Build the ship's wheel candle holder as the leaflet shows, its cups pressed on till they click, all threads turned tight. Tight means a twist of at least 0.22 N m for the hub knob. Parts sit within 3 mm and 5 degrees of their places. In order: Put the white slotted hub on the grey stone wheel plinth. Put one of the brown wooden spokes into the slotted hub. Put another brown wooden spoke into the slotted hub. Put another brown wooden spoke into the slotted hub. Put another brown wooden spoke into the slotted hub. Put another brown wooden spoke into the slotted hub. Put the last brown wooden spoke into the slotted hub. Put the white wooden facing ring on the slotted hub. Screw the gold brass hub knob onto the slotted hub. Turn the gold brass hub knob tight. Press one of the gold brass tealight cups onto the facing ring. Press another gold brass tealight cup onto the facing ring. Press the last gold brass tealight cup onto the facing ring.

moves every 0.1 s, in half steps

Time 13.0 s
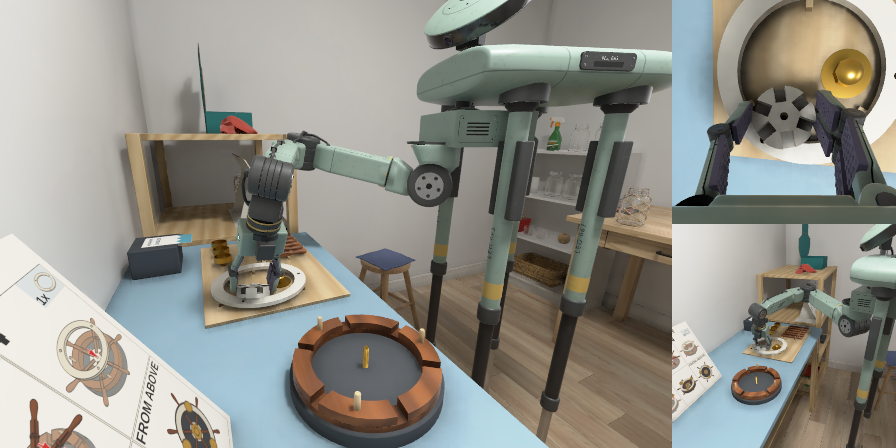C516 R456576398474593527589512545066e475512471

hold
R498486500e504484498
R500468498
R505442495500496500500
R515428488502488500500
R534428465506468501500
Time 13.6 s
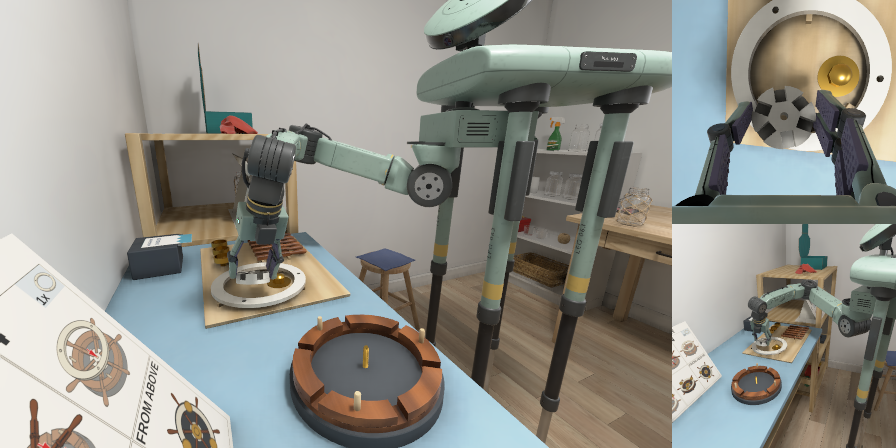C516 R457565397473593526587512548066e476506471

R557444444510448503500e504460455
R572464430513434504500e501468445
R572482430511434505500e499480446
R572494430511432505500e499488444
R572498430509432507500e501490443
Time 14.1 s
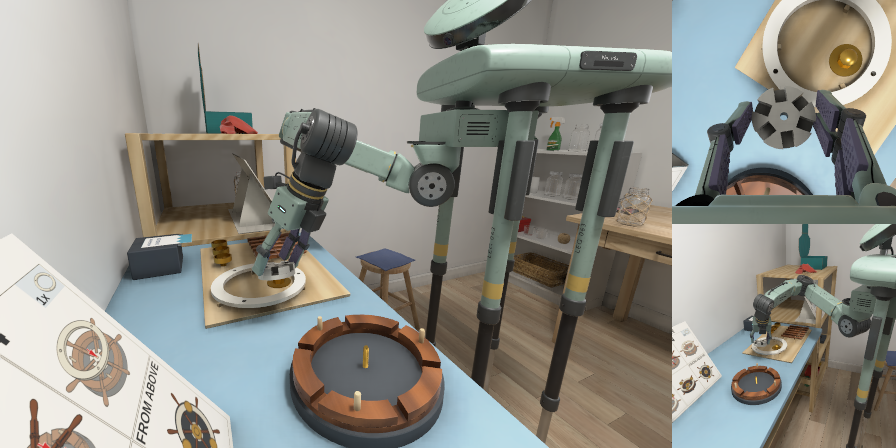C516 R473557381458589516549508587066e476499458

R572500430507434509500e503492445
R571500428505434509500e503492447
R573500428505434509500e505494445
R573500428505434509500e505494449
R573500428503434510500e506498451
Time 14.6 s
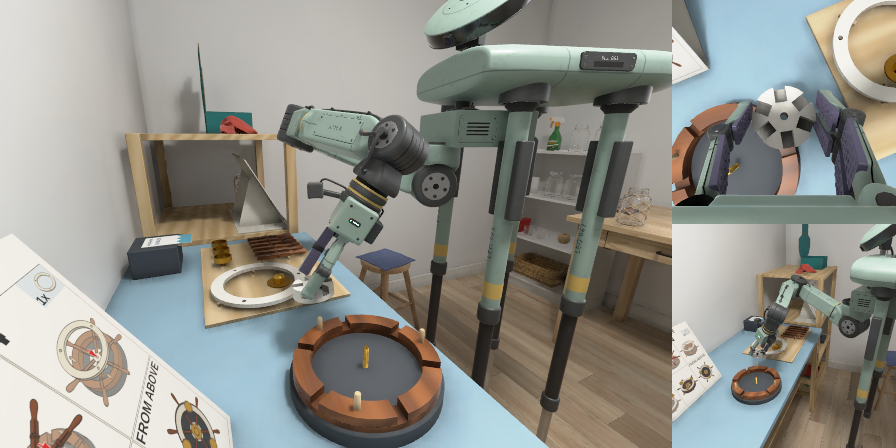C516 R492557362447584493492503600066e478497443

R572502430501436510500e504500457
R570506432499438510500
R561514442497444510500e496528466
R550524453497454506500e488550471
R536532465497468504500e489546477
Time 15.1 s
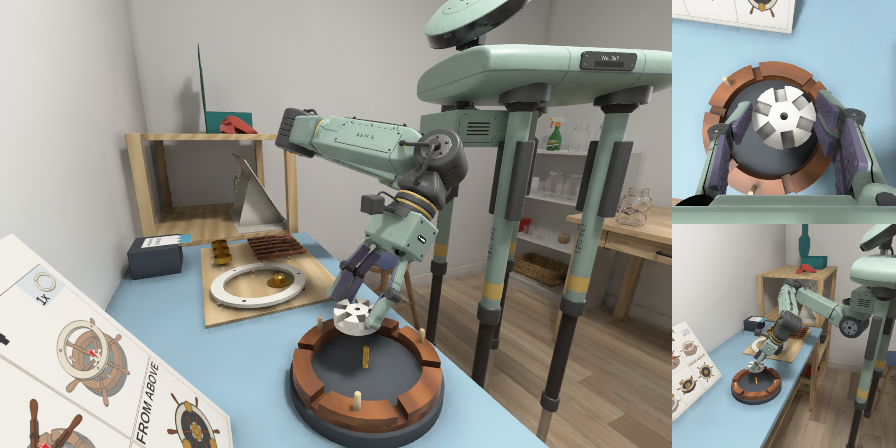C516 R508559346450580466444500583066e478502433

R519534479498480502500
R509528493
R502516500
R500506500
hold
